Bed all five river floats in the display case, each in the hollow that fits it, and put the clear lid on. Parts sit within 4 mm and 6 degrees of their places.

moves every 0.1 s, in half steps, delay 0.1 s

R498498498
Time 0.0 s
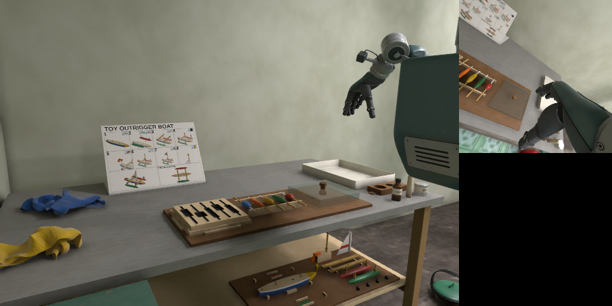C511 R610518514501600499465501594096t515488623i521606624m504606625r487607622l472604602e694501485

Rm500498500
Ri498500500m500481499r500489501l500498501
R499500496i496500500m500456485r500458494l502476507
Ri495500500m502444462r502436467l506446496
Rm502458456r503448447l507439468
Ri498500500m502482468r502476456l504462454
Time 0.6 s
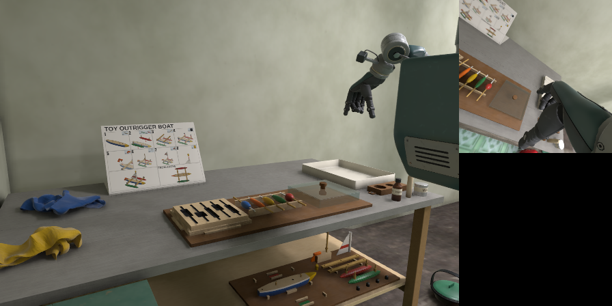C511 R610518514501600499465501594076t515488623i517605624m505553600r488551604l476564606e694501485

Rl502488463
Rm500499494l500500483
Ri500499500m500500496r500501495l501500494
Rt500506501i500494501
R498502498t500511501i499489501m500500498
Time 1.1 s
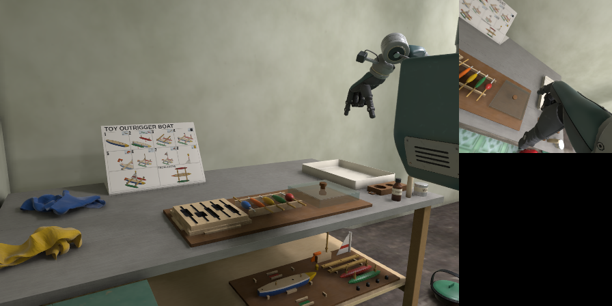C511 R610518514501600499465501594071t515488623i516604624m506544575r490540568l479539560e694501485

R498504498t500512501i499485501
Rt500513500i500486500
Rt500513500i500487500
Rt500513500i500488500
Rt500513500i500487500
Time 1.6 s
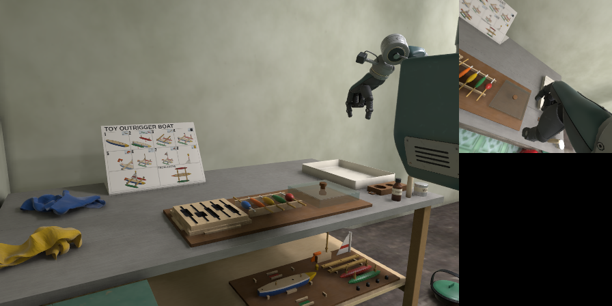C511 R610519514501600499465501594041t515507624i515583625m506544574r490540566l479539559e694502485

Rt500512500i500488500
R499498496t500510500i500495500
R499498494t500508500i500495500
R497498494t500503499i500493499r500500499
Rt501516496i502478495m500500497r500500497l500501498
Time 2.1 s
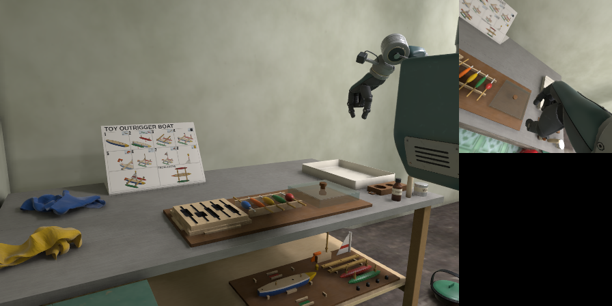C511 R610518514501600499465501594019t515523624i515571625m506543574r490540566l479539559e694502485

Rt500499500i500499500m500500501r501500500l500501500
Rt501512498i502491498m500500499r500500499l500500499
Rt500494502i499511502m500500502r500500501l500500501 B500501501
Rt500496501 B501509505
Rr500500501l500500501 B502522512
